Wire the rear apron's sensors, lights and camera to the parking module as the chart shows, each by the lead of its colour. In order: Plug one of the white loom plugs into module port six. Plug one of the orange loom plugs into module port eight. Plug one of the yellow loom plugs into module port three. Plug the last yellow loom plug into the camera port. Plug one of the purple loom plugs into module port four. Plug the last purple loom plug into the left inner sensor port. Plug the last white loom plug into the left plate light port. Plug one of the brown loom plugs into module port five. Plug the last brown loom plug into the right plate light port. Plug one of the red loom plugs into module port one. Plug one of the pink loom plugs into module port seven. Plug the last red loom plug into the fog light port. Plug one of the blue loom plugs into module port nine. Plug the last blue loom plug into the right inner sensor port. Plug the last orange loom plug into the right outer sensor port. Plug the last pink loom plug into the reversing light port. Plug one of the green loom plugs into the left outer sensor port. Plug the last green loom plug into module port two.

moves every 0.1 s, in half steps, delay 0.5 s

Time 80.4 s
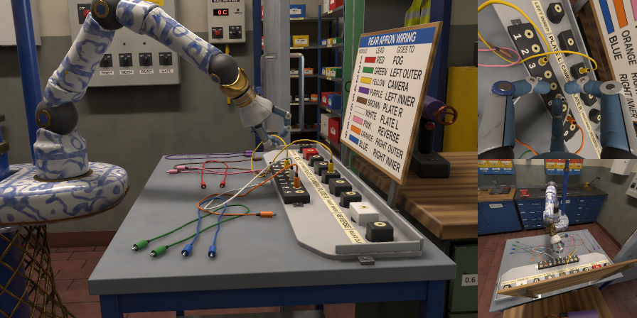C513 R524558551553580528570477432025t500480633i518510632m483510632e420471550

R473506550465424515500
R472506551469424517500
R469510556472424520500
R471514557478430519500
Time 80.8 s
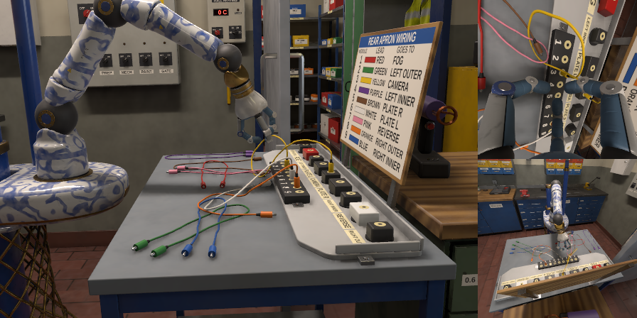C513 R517560562535592519593467485025t500480633i518510632m483510632e420470559

R472520556483440518500
R472530551490454515500
R474540545494468513500
R481544531497482508500
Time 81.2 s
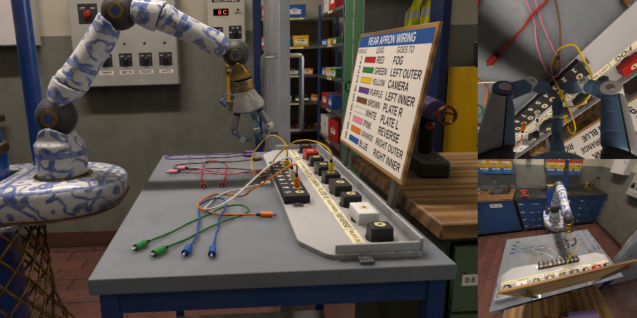C513 R510562573516598509587482546025t500480633i518510632m483510632e424473564

R490542515
R497524505
hold
hold
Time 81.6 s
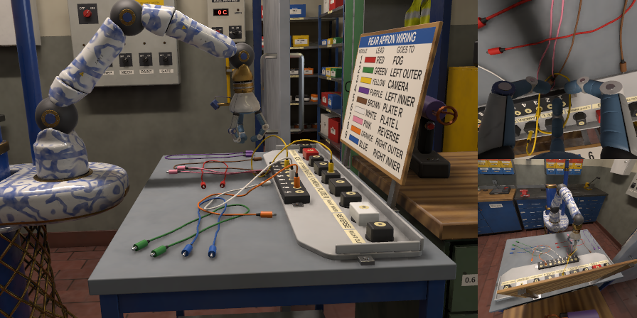C513 R503567585502600501562498579025t500480633i518510632m483510632e428476569

hold
R500526507498496499500
R503554514498490499500
R503564514500488500500
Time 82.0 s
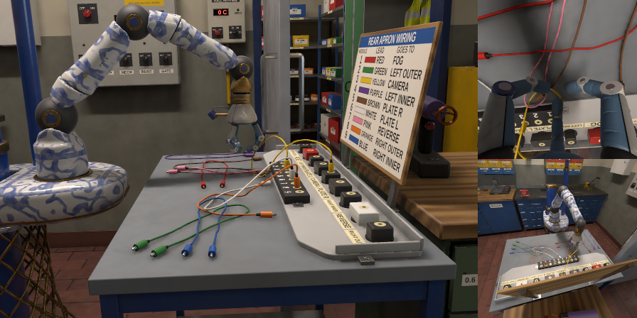C513 R501574588499600500558500582025t500480633i518510632m483510632e430478570

R500562510501490498500
R500550507501494498500
R501536503
R500518500
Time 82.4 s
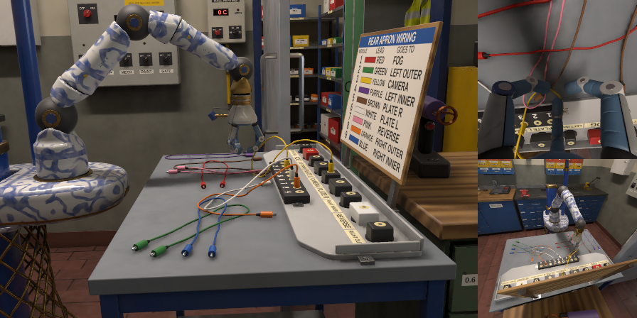C513 R502578589500600500556500583025t500480633i518510632m483510632e432480571

hold
R500506500t500500501i500500501m500500501
hold
hold
